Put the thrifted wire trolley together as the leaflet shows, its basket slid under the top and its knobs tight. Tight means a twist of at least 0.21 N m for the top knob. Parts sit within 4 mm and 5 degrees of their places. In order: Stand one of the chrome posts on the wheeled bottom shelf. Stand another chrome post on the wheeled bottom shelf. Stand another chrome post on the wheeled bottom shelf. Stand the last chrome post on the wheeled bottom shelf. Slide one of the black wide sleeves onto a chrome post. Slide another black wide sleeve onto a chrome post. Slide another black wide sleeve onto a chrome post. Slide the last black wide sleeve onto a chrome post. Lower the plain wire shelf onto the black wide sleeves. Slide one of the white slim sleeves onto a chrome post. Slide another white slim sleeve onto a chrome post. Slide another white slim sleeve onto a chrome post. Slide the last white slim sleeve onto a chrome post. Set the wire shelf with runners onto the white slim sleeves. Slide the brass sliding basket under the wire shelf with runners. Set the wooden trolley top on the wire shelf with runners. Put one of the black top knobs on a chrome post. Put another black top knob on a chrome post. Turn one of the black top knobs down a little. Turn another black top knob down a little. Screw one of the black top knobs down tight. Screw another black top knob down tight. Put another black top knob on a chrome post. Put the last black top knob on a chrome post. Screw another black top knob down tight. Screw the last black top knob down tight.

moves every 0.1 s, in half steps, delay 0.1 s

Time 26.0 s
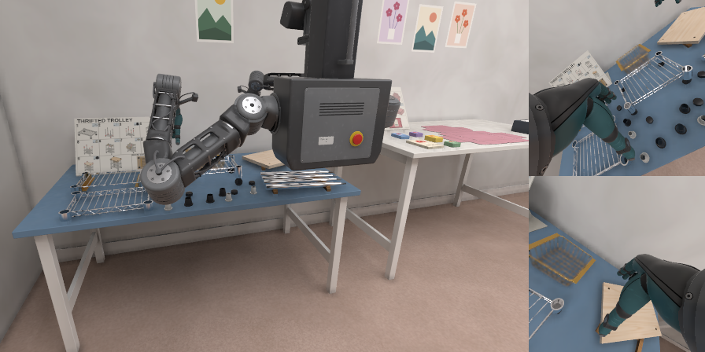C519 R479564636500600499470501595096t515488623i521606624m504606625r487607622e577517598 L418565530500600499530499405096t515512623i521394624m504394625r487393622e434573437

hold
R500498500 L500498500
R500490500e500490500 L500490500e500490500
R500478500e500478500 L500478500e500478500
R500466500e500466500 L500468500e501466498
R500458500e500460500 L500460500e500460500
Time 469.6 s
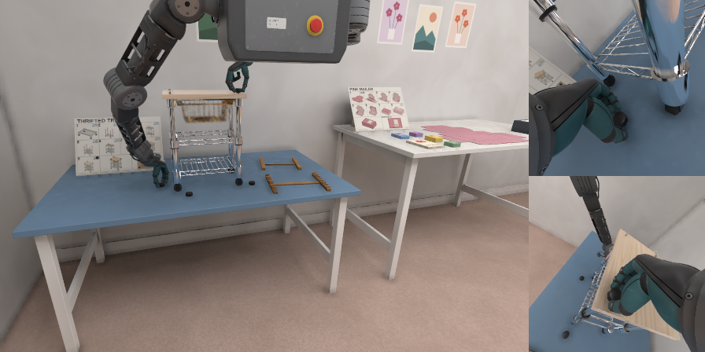C519 R471522581500600500400500491022t514527624i524563625m506564625r490543555e584464589 L383628573500600500478500402043t515482624i523424625m506425625r490460566e394517489

R501502501501588501500e492582488
R501502501503598500500i498491497m500492497
R501500501501604499500
R500498500503574500500
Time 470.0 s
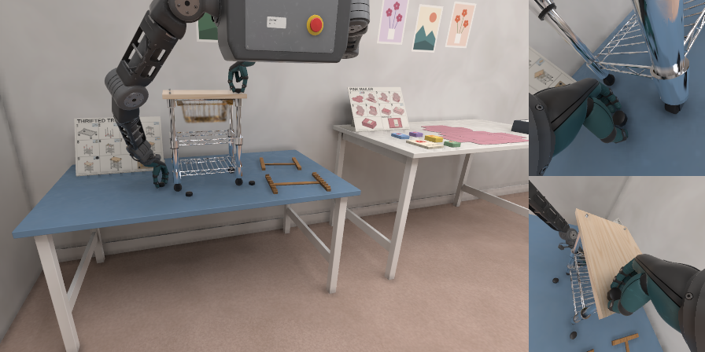C519 R471522581500600500414500551022t515527624i524564625m506564625r490543555e584476588 L383629572500600500478500402043t515482624i523424625m506425625r490460566e395517490

R500496500503534500500
R501494501501508499500
hold
R499494501
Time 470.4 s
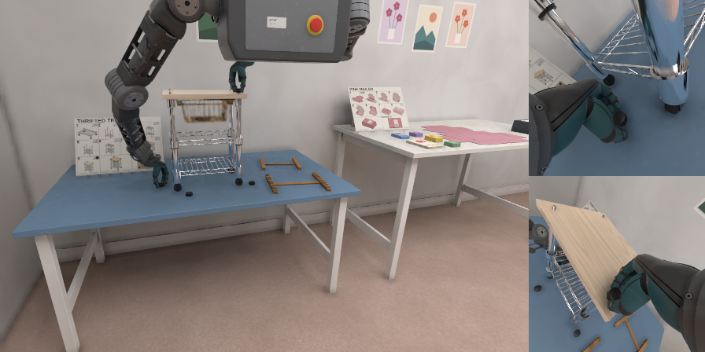C519 R471522581500600500428500570022t515527624i523564625m506564625r490543555e578478588 L383629572500600500478500402043t515482624i523424625m506425625r490460566e395517490

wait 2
R500498500500498500500t502513496i499492498m500494498 Lt500496500i500505500m500505500
R500500500500494500500t501505499i500497499m500498499 Lt500495500
R501500501500480500500t500499500i500501500m500501500 Li500505500m500505500
R501500501499462499500t500497500i500503500m500503500 Lt500496500i500505500m500505500
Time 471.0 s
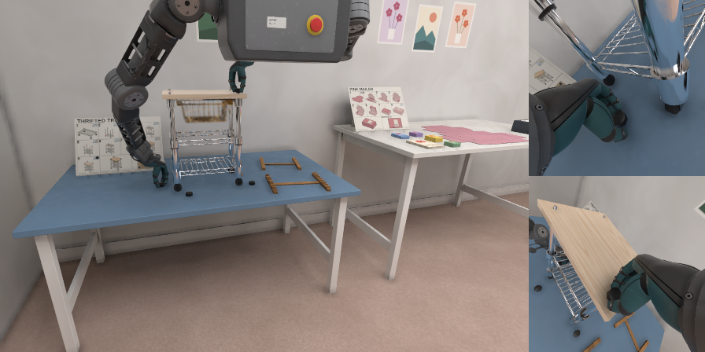C519 R471522581500600500427500568023t516526624i524564625m506564625r490543555e578478588 L383629572500600500478500402036t515479624i523428625m506428625r490460566e395517490

R501500499499436499500t499495500i499505500m500505500e537478498 Lt500496500i500505500m500505500
R501502499499416499500t499493500i500507500m500508500r500498504 Lt500496500i500505500m500505500
R501502501499408499500t499496500i500507500r500497506e527470500 L500498500t500496500i500505500m500505500
R500502500497408500500t500499500i500503500m500503500r500498508 Lt500501500i500506500m500505500
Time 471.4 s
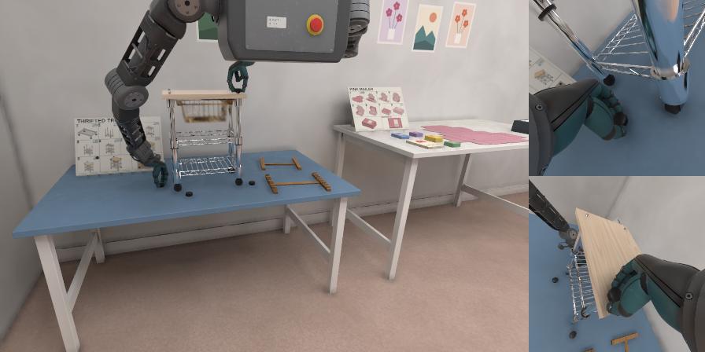C519 R471522581501600500406501535033t516522625i523570625m506570626r490542556e584475588 L383629573500600500478500402027t515475624i523434626m506434625r490460566e395517490

R500500500497408500500t500501500 Lt500496499i500502499m500502499
R500502500497408500500r500500504 L500496500t501488497i499504498m500503498r500499498
R500500500497408500500 L500492500t502480495i499505498m500505497r500500497
R499500499497404500500r500500502 L499484501i499507498
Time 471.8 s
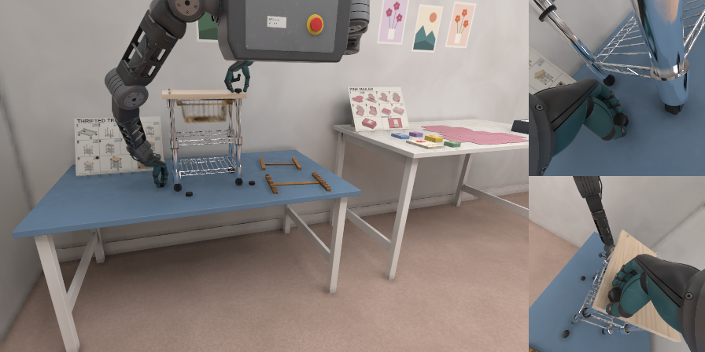C519 R471522581501600500404501473038t515520625i523573626m506573626r490540564e584473588 L383628572500600500478500402025t515475624i524436625m506436625r490460565e394517489

R499500499500392500500 L496466502i499509498m499508497r500500497
R499500499500382500500 L496446502500498500500r500500497
R497500500499378499500e393496504 L484426500500496500500
R497500500499378499500e387476501 L473412495500490500500m500508497r500500497e431416479
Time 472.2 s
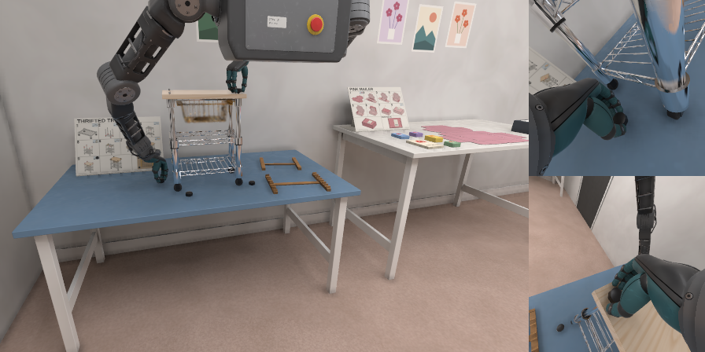C519 R471522581500600501445500417038t515521625i523573626m506573626r490540566e570476590 L383622573500600500478500402023t515473624i524435626m506436625r490460561e388512487

R500498500500378497500 L457398488500484500500e428400479
R500498500501378499500e395460489 L445390486499478499500
R499500499501378499500e400434486 L438388483500474497500r500499498
R500498500501380499500e408414483 L437386484500472497500
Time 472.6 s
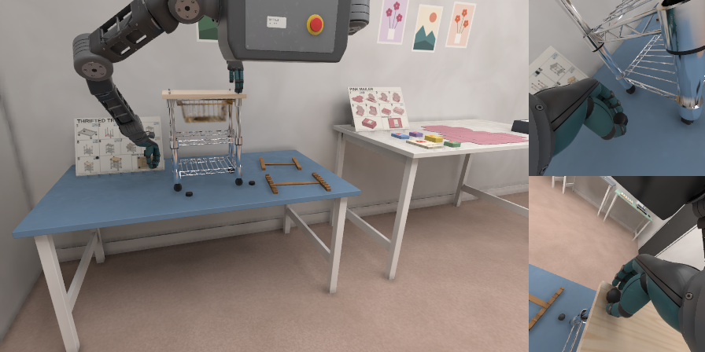C519 R471522581499600500525500403038t515521625i523573626m506573626r490540566e549471589 L374603571499600500488500401023t515473624i524436626m506436625r490460558e375493482

R500498503501380499500e424418481 L435386483500472497500
R501498501501384499500 L435386486500474500500r500499499
R501502501501400499500e464458484 L435388483500474500500
R501498499501424499500 L434384484500474500500
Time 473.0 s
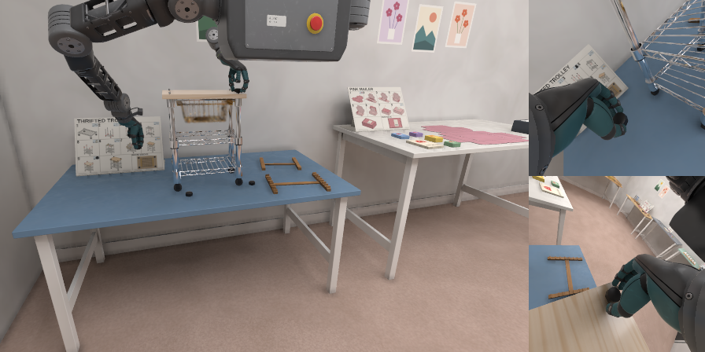C519 R471522581499600500588501452038t515521625i523573626m506573626r490540566e534457585 L361581568500600500507500400023t515473624i524436626m506436625r490459557e369479472

R500498503501458499500 L434386484499474499500r500499499
L434386484499474499500
L434388484500474500500
L437386484500472500500
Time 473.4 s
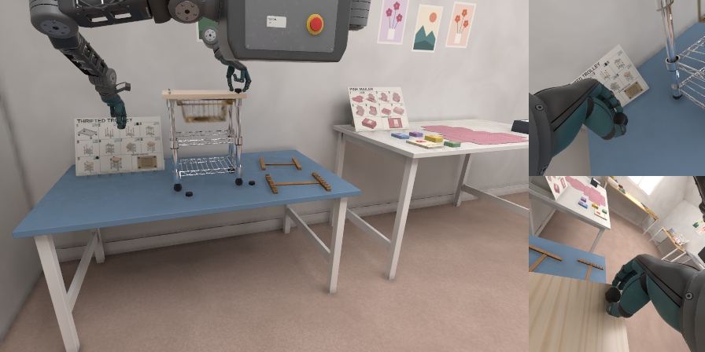C519 R471521581500600500599500486038t515521625i523573626m506573626r490540566e531453584 L348558564500600500525500403023t515473624i524436626m506436625r490457556e367468462

L448388486500468500500
L475392489499462499500
L515400495499450499500
L552406498499438499500
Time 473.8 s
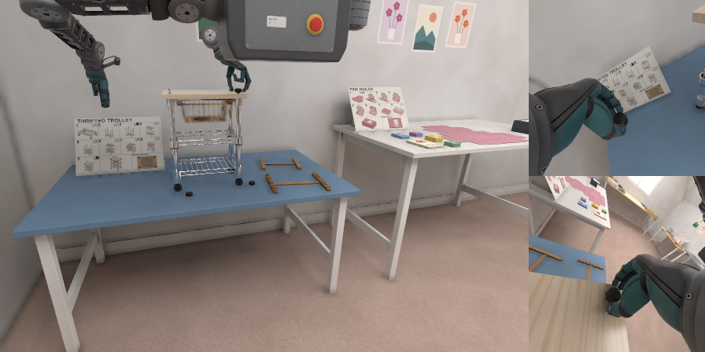C519 R471521581500600500599500486038t515521625i523573626m506573626r490540566e531453584 L338535562500600500546500411023t515473624i524436626m506436625r490457555e368461455

L579412501500428500500
L592412504500424500500
L601412507500422500500
R500500500 L600416511499422499500
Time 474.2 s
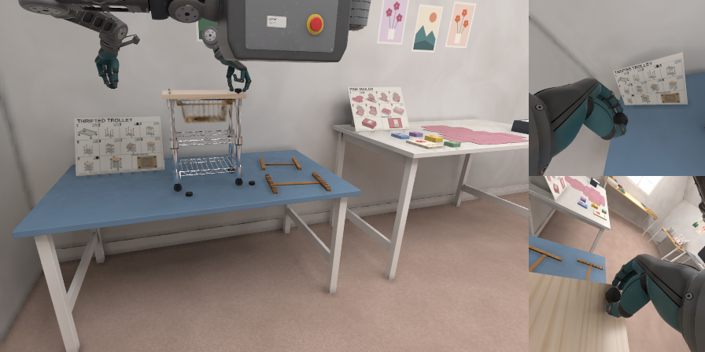C519 R471521581500600500599500485038t515521625i523573626m506573626r490540566e531453584 L351517562500600500581500442023t515473624i524436626m506436625r490457555e368459456

L598434519499426499500e495534621
L590458534497432497500e503536636
L572490545496444499500e511528630
L559514554497456497500e516498615
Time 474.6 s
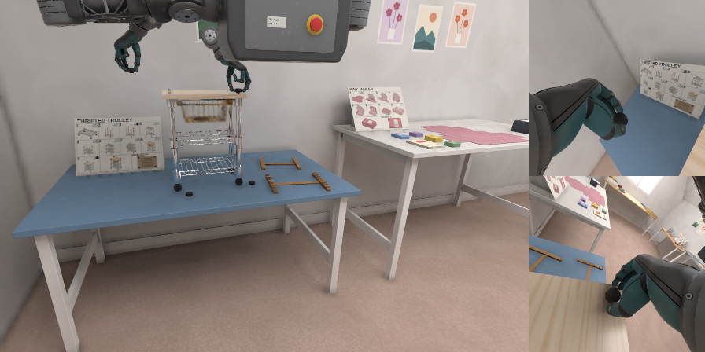C519 R471522581500600500599500485038t515521625i523573626m506573626r490540566e531453584 L370503565500600501599500489023t515473624i524436626m506436625r490457555e367466476

L552526559497460497500e518460604
Re499492499 L557532572499454499500e531444619
L564542588497448500500e551454639
L570550596497444500500e568472643
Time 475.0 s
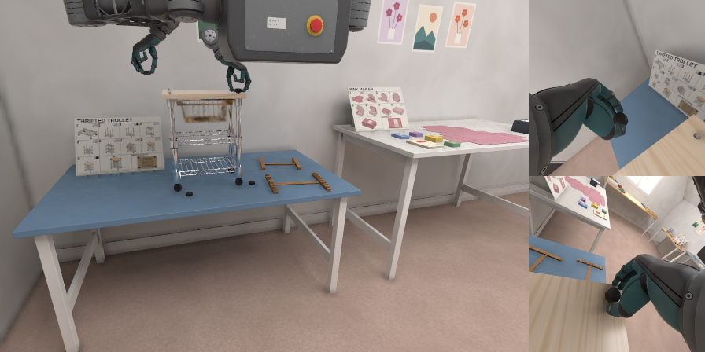C519 R471522581500600500599500485038t515521625i523573626m506573626r490540566e531453584 L381507577500600500598500521023t515473624i524436626m506436625r490457555e371461498

L567548591499446499500e577488630
L551538569500458500500e567500596
L536526547500472500500e549506559
L517514523500484500500e526504531
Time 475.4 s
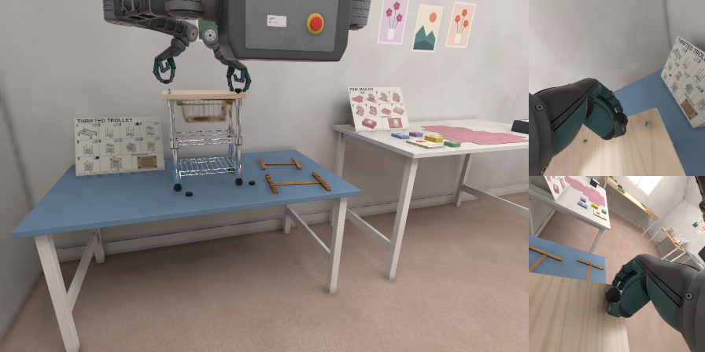C519 R471522581500600500599500485038t515521625i523573626m506573626r490540566e531452584 L393516594500600499584501554023t515473624i524436626m506436625r490457555e385457524

hold
L499500501503500500500
hold
hold
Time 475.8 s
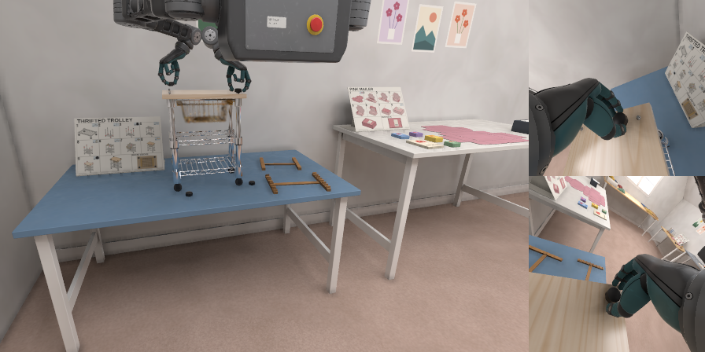C519 R471521581500600500599500485038t515521625i523573626m506573626r490540566e531452584 L395517597500600500580500559023t515473624i524436626m506436625r490457555e388458528

hold
L496502510
Re500500500 L491504519e514490515
L483508531e521486521
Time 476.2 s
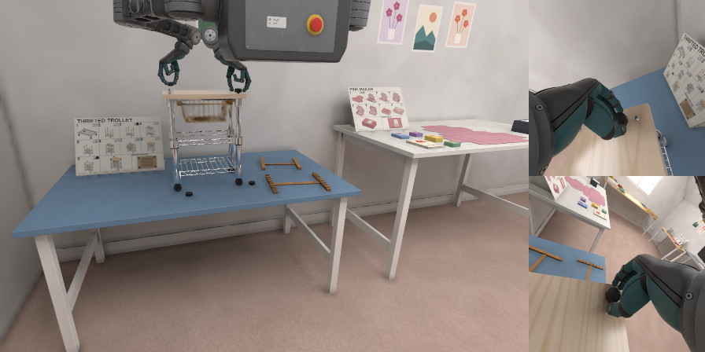C519 R471522581500600500599500485038t515521625i523573626m506573626r490540566e531452584 L395518599500600500581500559023t515473624i524436626m506436625r490457555e389458528

L480508535e527480527
L483510528i498510497e523488523
L491508516500500500500e515492513
Le506494505
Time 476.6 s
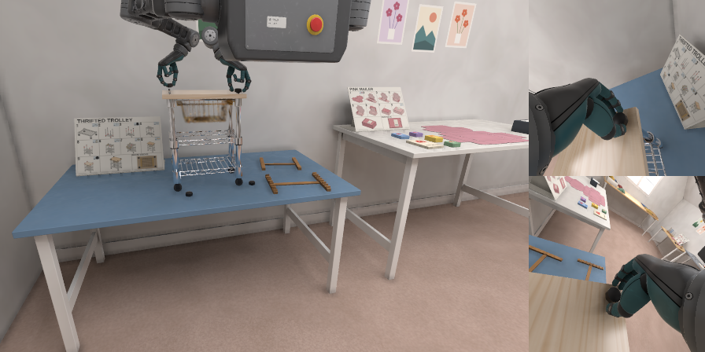C519 R471521581500600500599500485038t515521625i523573626m506573626r490540566e531452584 L391519604500600500581500559023t515473624i524436626m506436625r490457555e393455532

hold
hold
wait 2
L499502499
L497506497
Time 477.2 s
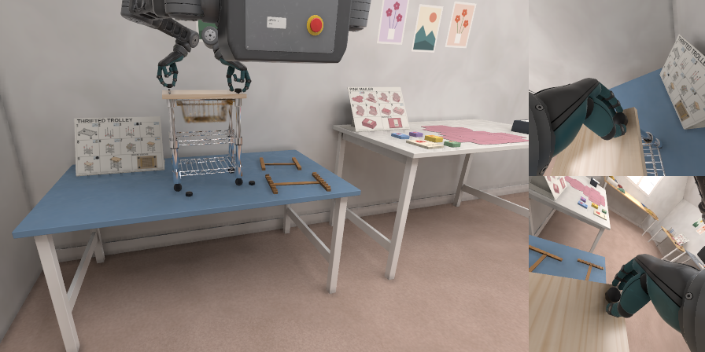C519 R471521581500600500599500485038t515521625i523573626m506573626r490540566e531452584 L391520605500600500581500559023t515473624i523436626m506436625r490457555e394454533

L497508497
L498510496
L498510496
L498510496
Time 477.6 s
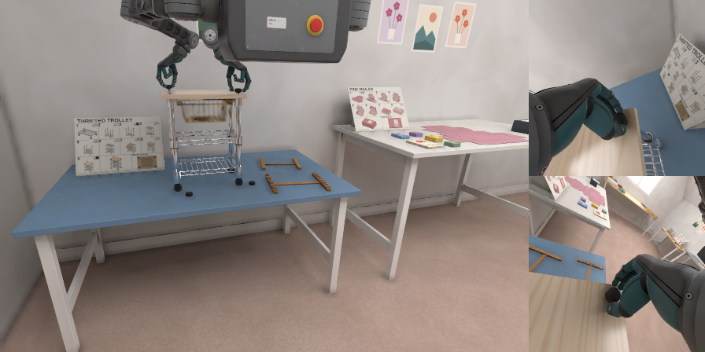C519 R471521581500600500599500485038t515521625i523573626m506573626r490540566e531452584 L390521604500600500581500559023t515473624i523436626m506436625r490457555e393455533

L499508499
L500500500t501483496i499509497m500506498
hold
hold
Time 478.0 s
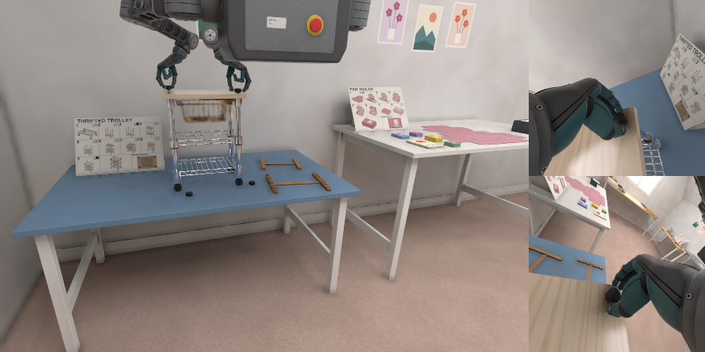C519 R471521581500600500599500485038t515521625i523573626m506573626r490540566e531452584 L390522604500600500581500559023t515474624i523436625m506436625r490457555e393455532

hold
hold
hold
R500500500500502500500t500505500i500495500m500494500 L501500501500524500500
R500500500500504500500 L504500504500550500500
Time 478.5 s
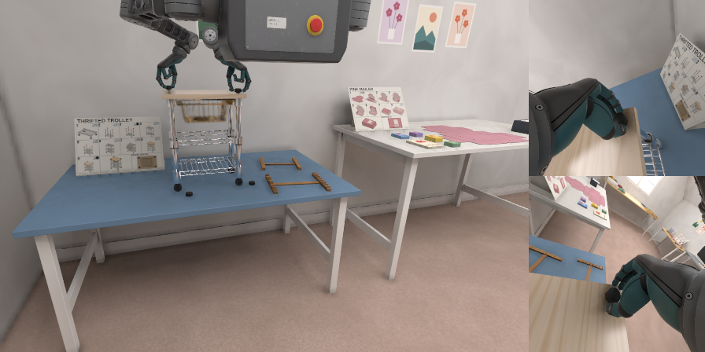C519 R471521581500600500599500485037t515521625i523573626m506573626r490540566e531452584 L390522604500600500581500559023t515474624i524436625m506436625r490457555e393455532

R500500500500506500500t500505500i500495500m500494500 L503500503501584501500
R500500500500506500500t500505500i500494500m500494500 L500498503503606500500e444476437
R500500500500516500500t500502500i500495500m500494500 L500498500503618500500
R500500500500532500500t500499500i500499500m500494500 L500498500501620501500e439480412
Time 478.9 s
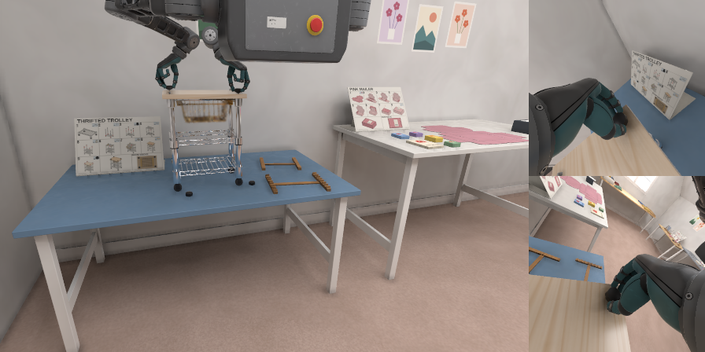C519 R471521581500600500598500481025t515525625i524566626m506565626r490540566e531453584 L391522604500600500600500502023t515473625i524436625m506436625r490457555e386452524

R500502500500566500500t500505499i500497499m500498499 L500498500501620501500
R500502500501598501500t501512497i499495498m500496497r500500498e532520515 L499498501501620501500e452496409
R501502501500616500500t502518496i499492498m500494497r500500497 L499498501503618500500
R501500501500614500500t503520495i499491498m500493497e562512523 L499496501503616500500e470500425
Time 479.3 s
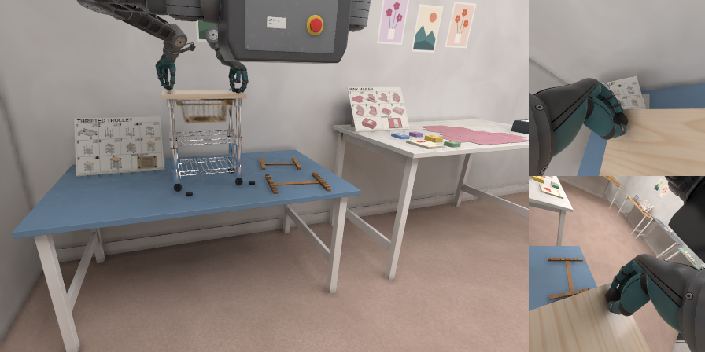C519 R471522581500600501577501436023t514526624i524565625m506563625r490540565e534456586 L391522604499600499569500428023t515473625i524436625m506436625r490457555e375450507

R503500500500602500500t504519495r500500497 L497496500501600499500
R501500499500588500500r500500497e569502518 L496496502501584499500e489496467
R501500499499582501500t505518495 L497496503501574499500
R501500501500592503500m499492497r500500497e583496515 L497494503503550500500e497502492
